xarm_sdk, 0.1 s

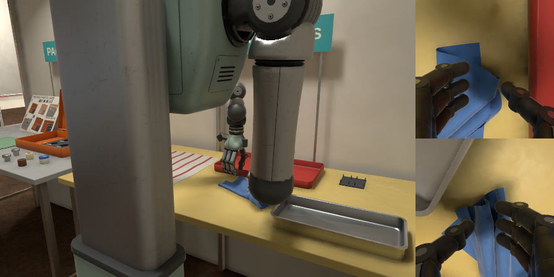R 439 -65 859, 0 0 -100, -65 76 0, 26, tips 0 -22 145, 23 21 147, 0 21 146, -23 21 147. L 565 112 864, 0 1 -100, 97 -23 0, 38, tips 0 29 145, 23 -27 147, 0 -27 147, -23 -27 147. Base. Camera -464 -425 1281, 81 53 -24, 54 -84 -2
right.set_servo_cartesian([438.9, -64.9, 858.8, -179.8, 0.0, -139.6])
right.set_gripper_position(172)
right.move_thumb(0.0, -22.0, 144.7)
right.move_index(23.0, 21.0, 146.6)
right.move_middle(0.0, 21.2, 146.3)
right.move_ring(-23.0, 20.8, 146.8)
left.set_servo_cartesian([565.0, 112.0, 863.6, -179.8, -0.3, 76.9])
left.set_gripper_position(255)
left.move_thumb(0.0, 28.9, 145.1)
left.move_index(23.0, -26.8, 146.8)
left.move_middle(0.0, -26.6, 146.8)
left.move_ring(-23.0, -26.8, 146.5)
base.move(0.0, 0.0, 0.0)

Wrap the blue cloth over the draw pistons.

right.set_servo_cartesian([439.7, -65.9, 850.0, -179.8, 0.0, -139.5])
right.set_gripper_position(175)
right.move_thumb(0.0, -22.2, 144.9)
right.move_index(23.0, 20.5, 147.0)
right.move_middle(0.0, 21.4, 146.2)
right.move_ring(-23.0, 21.4, 146.0)
left.set_servo_cartesian([571.6, 101.8, 854.5, -180.2, -0.3, 69.0])
left.set_gripper_position(231)
left.move_thumb(0.0, 27.9, 145.2)
left.move_index(23.0, -25.8, 146.8)
left.move_middle(0.0, -25.6, 146.8)
left.move_ring(-23.0, -25.8, 146.5)
base.move(-0.2, -0.1, 0.0)
